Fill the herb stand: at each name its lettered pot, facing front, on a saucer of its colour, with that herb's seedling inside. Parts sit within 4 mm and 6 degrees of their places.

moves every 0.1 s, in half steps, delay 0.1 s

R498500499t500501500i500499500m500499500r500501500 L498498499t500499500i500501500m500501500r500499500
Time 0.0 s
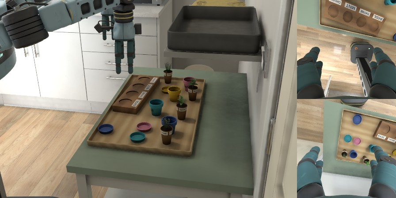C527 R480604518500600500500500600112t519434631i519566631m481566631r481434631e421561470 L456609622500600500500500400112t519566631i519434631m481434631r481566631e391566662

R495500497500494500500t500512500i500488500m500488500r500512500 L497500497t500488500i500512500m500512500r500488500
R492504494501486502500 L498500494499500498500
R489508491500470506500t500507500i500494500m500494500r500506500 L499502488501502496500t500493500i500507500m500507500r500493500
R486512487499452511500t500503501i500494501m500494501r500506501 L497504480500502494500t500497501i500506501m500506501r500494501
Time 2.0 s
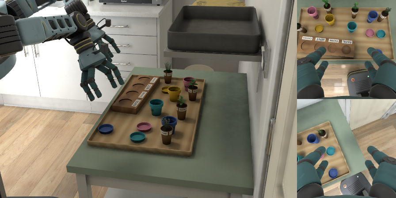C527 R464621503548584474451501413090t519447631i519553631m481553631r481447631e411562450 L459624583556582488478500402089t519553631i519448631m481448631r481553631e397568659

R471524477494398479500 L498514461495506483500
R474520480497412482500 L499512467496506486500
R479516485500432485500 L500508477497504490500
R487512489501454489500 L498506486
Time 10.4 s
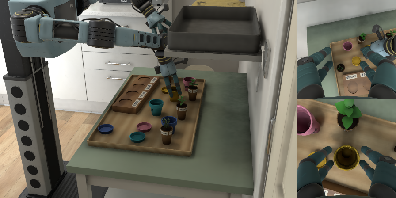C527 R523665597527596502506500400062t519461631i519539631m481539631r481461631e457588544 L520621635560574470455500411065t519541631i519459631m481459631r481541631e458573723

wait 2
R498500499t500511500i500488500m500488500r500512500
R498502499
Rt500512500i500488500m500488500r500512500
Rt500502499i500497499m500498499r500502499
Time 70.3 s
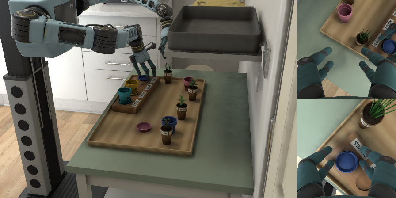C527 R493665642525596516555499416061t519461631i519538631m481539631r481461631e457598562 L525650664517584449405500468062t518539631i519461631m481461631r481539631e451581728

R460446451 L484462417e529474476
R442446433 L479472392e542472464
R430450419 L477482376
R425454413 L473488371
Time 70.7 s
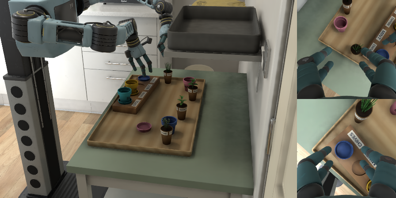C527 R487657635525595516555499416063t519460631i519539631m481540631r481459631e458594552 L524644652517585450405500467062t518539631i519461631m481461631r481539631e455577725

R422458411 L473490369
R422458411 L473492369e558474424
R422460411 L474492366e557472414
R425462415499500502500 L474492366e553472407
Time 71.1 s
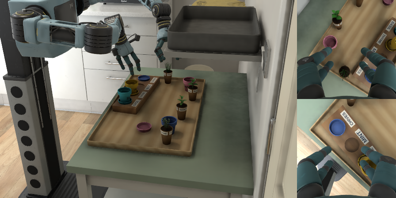C527 R474649620526595516555500416063t519460631i519540631m481540631r481459631e455589535 L520642629517585450405500468062t518539631i519461631m481461631r481539631e466573715

R434468425 L474492366e549478400
R446472438 L475492368e543484397
R461480455 L475492368e537488391
R471488470 L475494368e529490386
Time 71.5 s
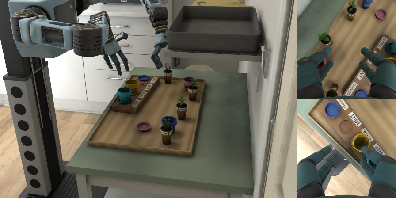C527 R463643606525595516555500417063t519460631i519540631m481540631r481459631e449586521 L516641605517585450405500468062t518539631i519461631m481461631r481539631e475568698

R484494486 L475496368e522496382
R492496494 L476500374e514502384
R498498499 L478510390
L482518412
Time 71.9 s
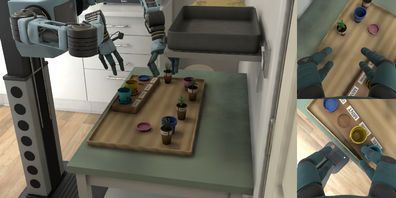C527 R459641602525596516555500416063t519460631i519540631m481540631r481459631e447585517 L513641582517585450405500468062t518539631i519461631m481461631r481539631e480567677

L487524444
L494524471
L498516492
hold
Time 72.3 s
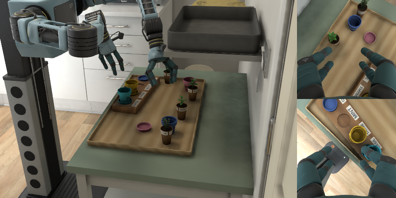C527 R459641602525596516555500416063t519460631i519540631m481540631r481459631e447585517 L511644569517585450405500468062t518539631i519461631m481461631r481539631e480570666

hold
hold
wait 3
R499500502 L499500502
L499500504
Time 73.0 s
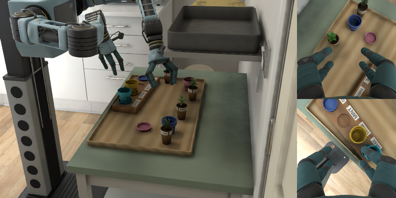C527 R459641602525596516555500416063t519460631i519540631m481540631r481459631e447585517 L511645569517585449405500468062t518539631i519461631m481461631r481539631e481570665

R499500502
hold
L498498501
hold
B500499500
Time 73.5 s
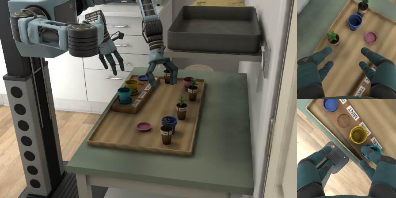C527 R459641602525596516555500416063t519460631i519540631m481540631r481459631e447585517 L511646570517585449405500468062t518539631i519461631m481461631r481539631e481570666

B500491500
B500476500
B500462500
B500454500
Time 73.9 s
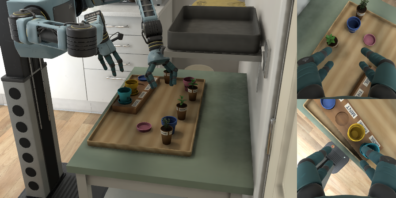C527 R458641597524596515555499416063t519460631i519540631m481540631r481459631e446585513 L510645565517584449405499468062t518539631i519461631m481461631r481539631e480570661

B500454499
B500462499
B500477500
L502498514
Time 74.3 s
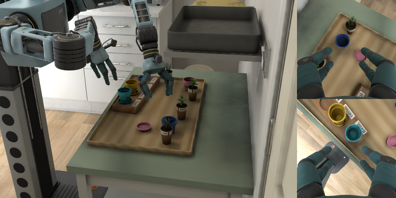C527 R454641576525595516555500416063t519460631i519540631m481540631r481459631e442585495 L506646544517585450405500468062t518539631i519461631m481461631r481539631e476570643

hold
hold
hold
hold
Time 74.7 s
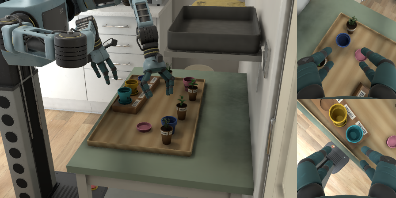C527 R455641579524596515555499416063t519460631i519540631m481540631r481459631e442585493 L507645546517584449405500468062t518539631i519461631m481461631r481539631e476570642

hold
hold
hold
L503504495
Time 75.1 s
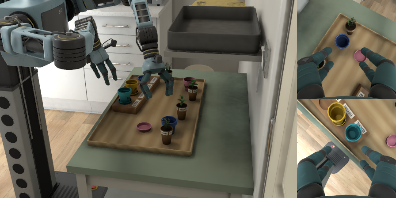C527 R454641577525596516555500416063t519460631i519540631m481540631r481459631e442585493 L506646545517585449405500468062t518539631i519461631m481461631r481539631e476571641

L508510483
L518522466
L526532451
L532540444
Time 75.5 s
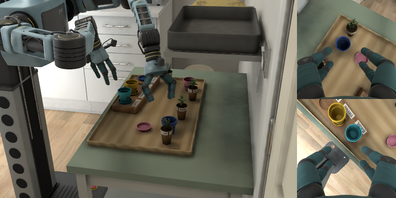C527 R454641578525596516555500416063t519460631i519540631m481540631r481459631e442585493 L509648541517585449405500468062t518539631i519461631m481461631r481539631e476573638

L534540443
L527532453
L518522468
hold
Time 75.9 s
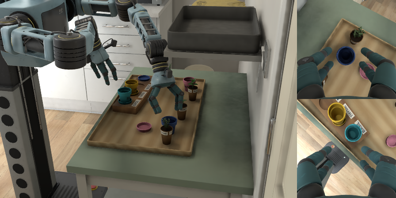C527 R454641577525596516555500416063t519460631i519540631m481540631r481459631e442585493 L515655532516585450405499468062t518539631i519461631m481461631r481539631e474583626

hold
hold
hold
L498516501
L498534499
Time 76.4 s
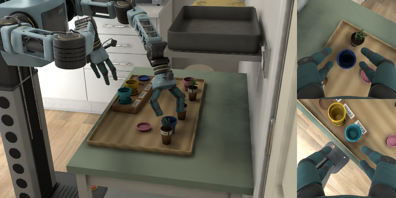C527 R454641578525596516555500416063t519460631i519540631m481540631r481459631e442585493 L515656530517585449405500468062t518539631i519461631m481461631r481539631e473586624

L498550499
L498550501
L499542502
L499530502
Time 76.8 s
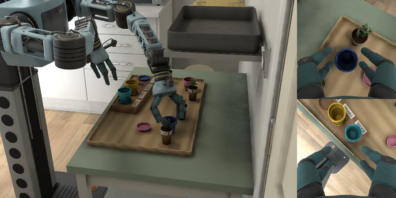C527 R454641577525596516555500416063t519460631i519540631m481540631r481459631e442585493 L516663530517585449405500468062t518539631i519461631m481461631r481539631e472591622

L496516501
hold
hold
L499498502
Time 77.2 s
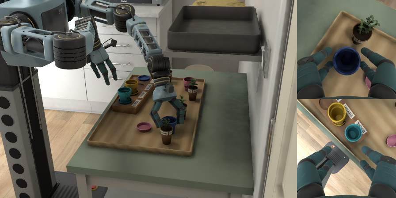C527 R454641578525596516555500416063t519460631i519540631m481540631r481459631e442585493 L516667530517585449405500468062t518539631i519461631m481461631r481539631e471593621

L499498502
Lt500494500i500506500m500506500r500494500
L499500502t500488500i500512500m500512500r500488500
L499502502t500488500m500512500r500488500
Lt500489500i500512500m500512500r500488500
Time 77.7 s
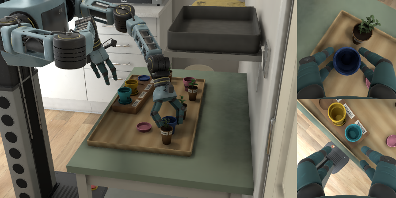C527 R454641577525596516555500416063t519460631i519540631m481540631r481459631e442585493 L516668530517585449405500468048t518531631i519467632m481467631r481532631e471594621

Lt500499500i500503499m500503499r500497500
Lt500497499i500506498m500506498r500495498
Lt500494498i500511497m500511497r500490497
R503498510503502495500
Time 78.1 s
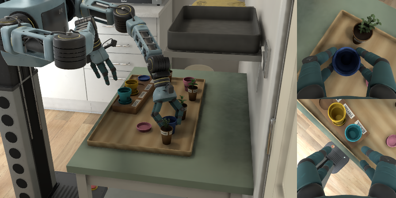C527 R454641577525596516555500416063t519460631i519540631m481540631r481459631e442585493 L516668530517585449405500468038t518527631i519473631m481472631r481527631e471594621

R510496520506504490500 L496496501t500497499i500505499m500506499r500495499
R523496539512506476500 L496488501m500505499
R536494557521510463500 L497474503
R550494576528514449500 L497452505500498500500r500494499
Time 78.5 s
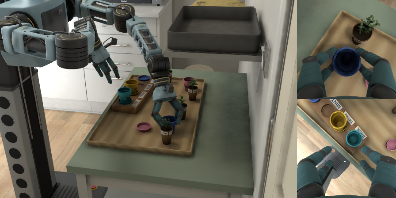C527 R457641582533592519552499415063t519460631i519540631m481540631r481459631e443585495 L516667530517585449405500468037t518527630i519473631m481473631r481527630e471594621

R558492590533518439500 L496432509500492500500
R556490591531516438500 L495422528500476500500
R547490581527514445500 L492424554500458500500t500496499i500507498m500508498r500492498
R533492560520510457500 L486436587500440500500t500495499i500508498m500509498r500491498
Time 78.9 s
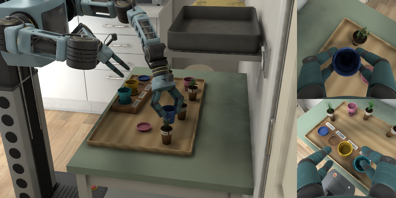C527 R468639597564571530543499410063t519460631i519540631m481540631r481459631e448590505 L515656533522585451409500459037t518527630i519473631m481473631r481527631e473585624

R521494540513506472500 L482452610501428502500m500510498r500490498e497386557
R510496520 L482466625501422502500i500508498e490404556
R503498510 L483476629501420502500t500495499m500509498e494436562
L485480628500420500500e497460565
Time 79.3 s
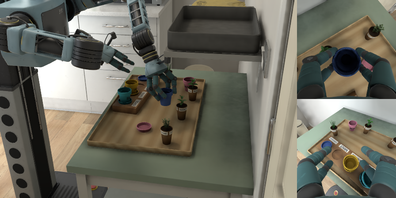C527 R472638604575558532540499408063t519460631i519540631m481540631r481459631e450594513 L513647552540584464434499425036t518526630i519474630m481473630r481527630e473564634

L484482625500422500500
L485482612502430501500
L489484596502440501500
L490490571502456501500
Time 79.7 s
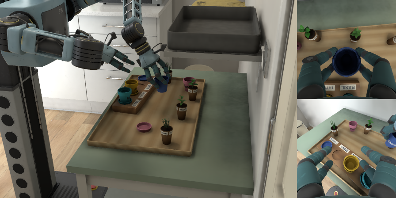C527 R472638604575558532540500408063t519460631i519540631m481540631r481459631e450594513 L510644573551584484473498404036t518526630i519474630m481473630r481527630e472558645

L494494545502472499500
L496498524
hold
hold
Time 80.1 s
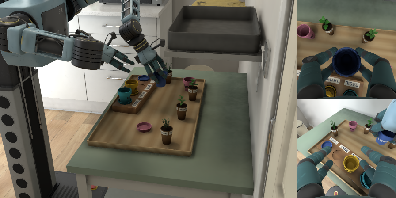C527 R472638604575558532540500408063t519460631i519540631m481540631r481459631e450594513 L509643581553584493489499401036t518526630i519474630m481473630r481527630e471556649

Lt500496499i500506499m500507498r500492498
Lt500498500i500503500m500505499r500494499
hold
Li500504499
Ri500501500 L497500505500496500500
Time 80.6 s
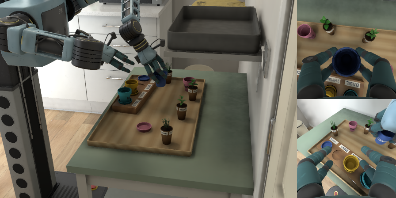C527 R472638604575558532540499408063t519460631i519540631m481540631r481459631e450594513 L509643582553585494489499401037t519527630i519473631m481473630r481527631e471556649

L499500511500490500500
L501504520500476500500
L504506530500462500500
R501500496 L507508542500444500500t500496499i500505499m500507499r500493498
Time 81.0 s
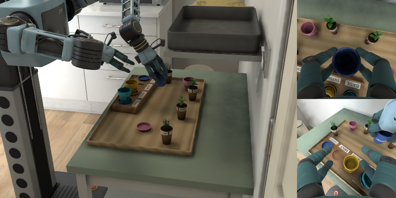C527 R472638604575558532540499408064t519460631i519540631m481540631r481459631e450594513 L509644584553585499498499400037t519527630i519473631m481473630r481527631e471556649

R503502487501498502500 L508510552501428502500t500495499i500507499m500508499r500491498e504510476
R507508471499494504500 L509514556501418502500i500508498m500510498r500490497
R512514451496488509500 L507514558500414500500t500495499
R520520428492480515500 L504512559502412499500
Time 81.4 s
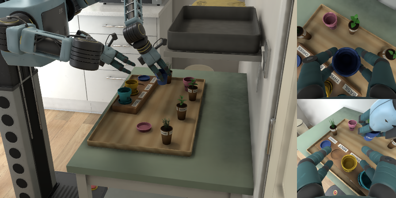C527 R473639601573559534542500409064t519460631i519540631m481540631r481459631e449594510 L511646594548585521541499409036t519526630i519474631m481473631r481527630e472557646

R527526408489472520500 L500512562502410499500r500490498
R531528394485468523500 L494512562502410499500e512536499
R534530387484466525500 L488512561500410500500e513542511
R536530387484466525500 L482512563500412500500
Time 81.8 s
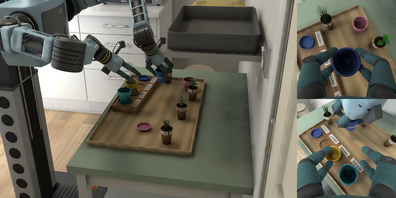C527 R478644585560570540557499418064t519460631i519540631m481540631r481459631e441588492 L511649605530585543583499444036t519526630i519474630m481473631r481527630e474562644

R536530389483466523500 L478512564501412502500
R538530388481466522500 L475512561501412502500
R538530388481466520500 L470510558501412502500
R538532388479466520500 L468510556500412500500
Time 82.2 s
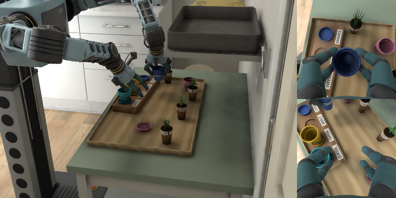C527 R485651564540581542573499432064t519460631i519540631m481540631r481459631e430577480 L506651616502585552600500496036t519526630i519474630m481473631r481527630e475568649

R535536393478466518500 L466510557502412499500
R529540407478468516500 L464510557502412501500
R521544426481472513500 L462508558501412502500
R511542449484478511500 L462508558500412500500
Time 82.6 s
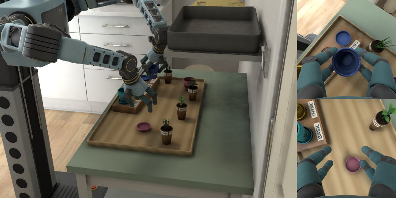C527 R492657546523590537585500447064t519460631i519540631m481540631r481459631e427575478 L499653626474585546587500548036t519526630i519474630m481473631r481527630e475571657

R505536474489486505500 L461508556500412500500e483522583
R501522489494492502500 L463508554501418502500
R499510498 L466508549501428502500t500497499i501505499m501508498r501492498
L472506541500444500500i501504500m501506499r501494499
